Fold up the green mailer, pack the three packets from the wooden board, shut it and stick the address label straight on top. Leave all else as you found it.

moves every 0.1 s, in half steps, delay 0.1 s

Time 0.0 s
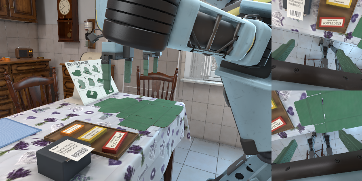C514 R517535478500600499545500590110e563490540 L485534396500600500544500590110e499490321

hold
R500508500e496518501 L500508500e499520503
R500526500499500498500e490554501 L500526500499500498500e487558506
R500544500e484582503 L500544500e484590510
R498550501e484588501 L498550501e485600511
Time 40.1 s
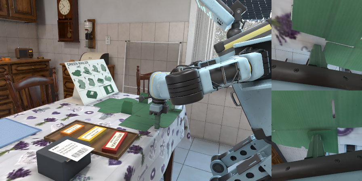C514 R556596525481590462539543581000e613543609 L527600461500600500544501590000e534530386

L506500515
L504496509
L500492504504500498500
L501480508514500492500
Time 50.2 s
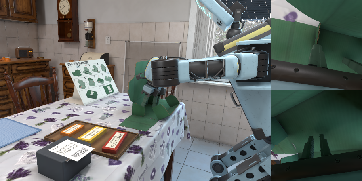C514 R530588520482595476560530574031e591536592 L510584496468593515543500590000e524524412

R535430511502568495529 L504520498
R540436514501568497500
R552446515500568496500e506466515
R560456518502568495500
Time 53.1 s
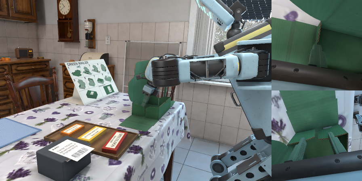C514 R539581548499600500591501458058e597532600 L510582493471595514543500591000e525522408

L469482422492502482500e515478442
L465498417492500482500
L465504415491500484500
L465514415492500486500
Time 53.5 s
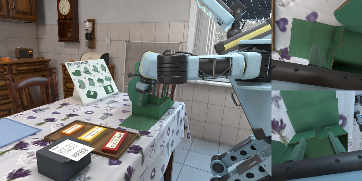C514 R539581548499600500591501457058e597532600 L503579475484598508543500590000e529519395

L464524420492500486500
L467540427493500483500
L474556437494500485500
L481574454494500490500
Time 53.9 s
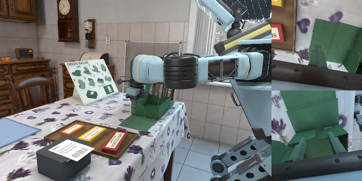C514 R539581548499600500591501457058e597532600 L497585458495600503543499590000e532522387

L487580473495500493500
L491562489e499518507
L497540497e497508508
L499518503500500500500
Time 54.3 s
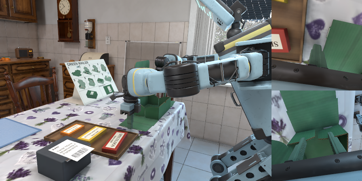C514 R539581548499600500590501457058e597532600 L495599452500600500543500590000e532526388

hold
hold
L501502508
L502500514
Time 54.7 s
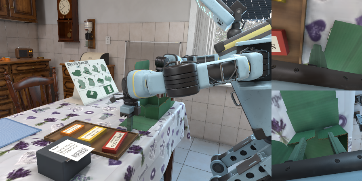C514 R539581548499600500590501457058e597532600 L495600453500600500543500590000e532526389

L503500518
L504500516
L502498510
L500492504502500499500
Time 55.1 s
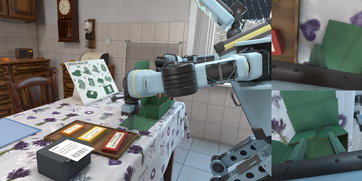C514 R539581548499600500591501457058e597532600 L495600456500600500543500590000e531526390

L500480506513500495500
L501472508523500488500
L505470511531500485500
L507472517532502484500
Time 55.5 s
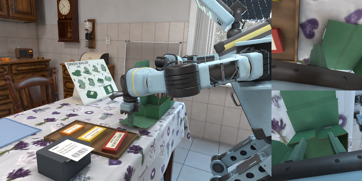C514 R539581548499600500591501458058e597532600 L496596456505599511542488590000e533526388

L508474520534502484500
L510476524532500484500
L515478535525500487500
L521480545516500491500
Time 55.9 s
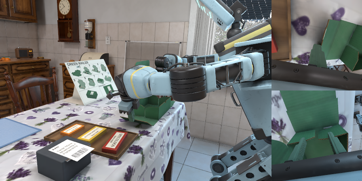C514 R539581548499600500591501458058e597532600 L497589460516592535539461583000e536527382

L526490556
L524496553
L514498533e491496515
L505500513
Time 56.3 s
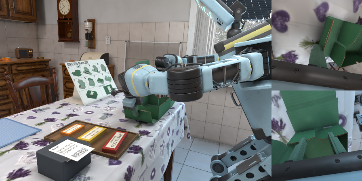C514 R539581548499600500591501458058e597532600 L502587469518591537539459582000e534527385

hold
hold
hold
hold
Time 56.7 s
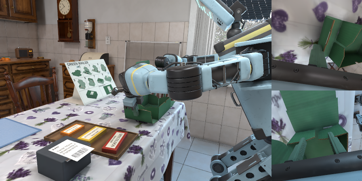C514 R539581548499600500591501458058e597532600 L502587469518591538539458582000e534526385

R506530500501500497507 L500498506502502499540
R506526500 L504482514498502501540
R506526500 L507464523493500505540
L514462533489498511540
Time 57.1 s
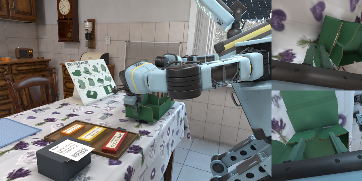C514 R539581547499600500590501457063e597532600 L503585471517592536540460583021e533526386

L516468539486496519540
L520480544487494521540
L523488549490494522527
L523496549490496524500
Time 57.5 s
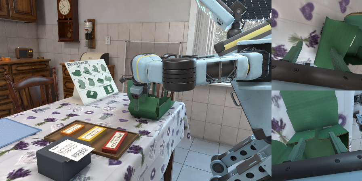C514 R539581547499600499590501457063e597532600 L506578479503596528541473587079e531522391

L523502549488498524500
L522508547488498524500e481488553
L521516545491498525500
L516524534492498527500
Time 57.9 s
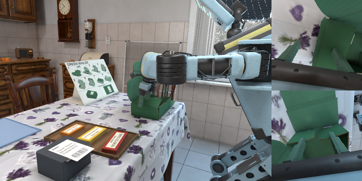C514 R539581547499600499590501457063e597531600 L511578490484596521542487590085e527519401

L509532522493498529500
L501538508497500529500
L497544497503500529500
L493548488507500521500
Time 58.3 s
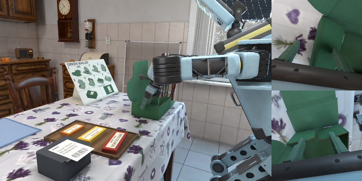C514 R539581547499600499590501457063e597531600 L513586494460590519543499590084e525523408

L490548482505500513500
L491534484
hold
L497504497498500501500
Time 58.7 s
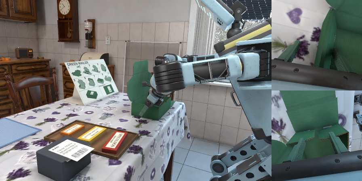C514 R539581547499600499590501457063e597531600 L512592491455586522543499590085e526527405

hold
hold
L497510503499500498460
L499518509500500500460
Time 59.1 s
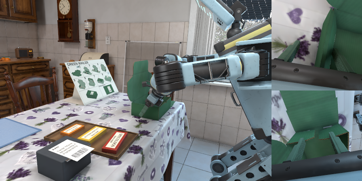C514 R539581547499600499590501457063e597531600 L512593491455586522543499590085e526527405

L500520511498500501460
L499518509498500501460
L497512503498500501460
L492512492496498500464
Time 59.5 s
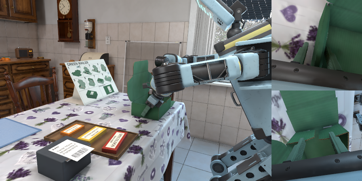C514 R539581548499600499590501457063e597531600 L514595495455586524544498590029e526529408

L488510488496498500500
hold
L490508491
L492508492
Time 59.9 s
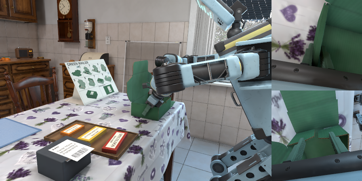C514 R539581548499600500590501457063e597531600 L513594493455586524543498590014e526529407

hold
hold
L495508498496500502496
L496508500498500501496
